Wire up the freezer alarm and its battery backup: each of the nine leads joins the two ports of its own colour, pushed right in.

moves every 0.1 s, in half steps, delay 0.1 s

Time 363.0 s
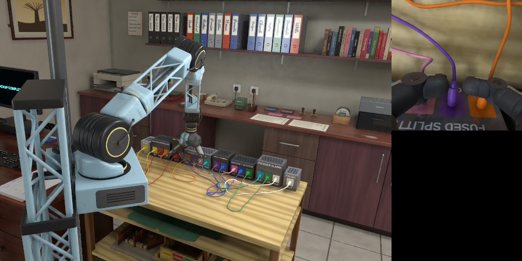C517 R499674668500600507408497539014t500480658i530625656m500517660r470624657e494522582

R500502500i500499501m500499500
R500506500501500502500t500501499i500495504m500498499r500497503
R500506500504498507500t500503500i500499500m500497500r500500499
R502504499505498511500t500501500m500499500r500501499
Rt500501500i500499501m500499500r500498501
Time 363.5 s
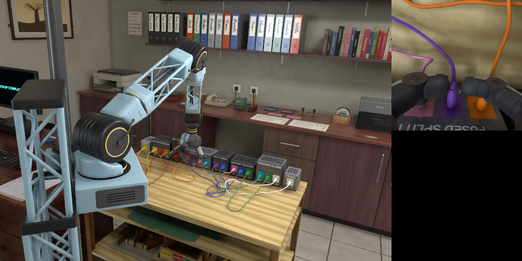C517 R499675668496600509408493539011t500481657i530623658m500515660r470623658e498523580

Rt500501500m500498499r500495505
Ri500497503r500493506
Ri500494505r500493506
Ri500493505m500499500r500498501
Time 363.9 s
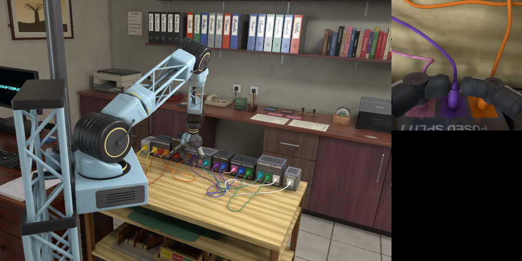C517 R499675667495599509408492539009t500481657i530620661m500513659r470616665e499524579

Rt500501500i500494505
R498502501501500502500t500502500i500496503r500503497
hold
Rm500499500
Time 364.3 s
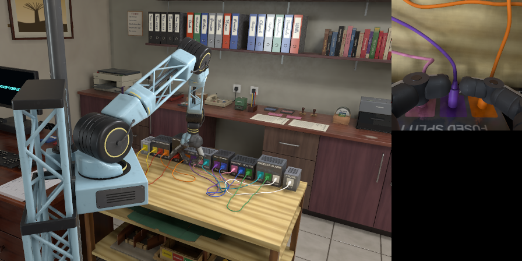C517 R499674667495599510408491539008t500482657i530613666m500513659r470614666e499523579

Rr500504497
hold
Rt500502500
hold
Rm500499500
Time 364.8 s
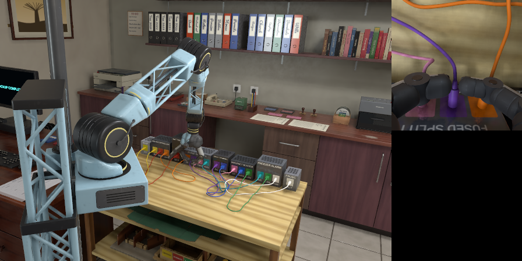C517 R499674667495599509408491539005t500483657i530613666m500511659r470617664e499523579

hold
hold
Rt500502500
hold
hold
Rm500499500
hold
hold
Rt500502500
hold
hold
Rm500499500
hold
Rt500501500
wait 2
R498502501t500501500
R497502497
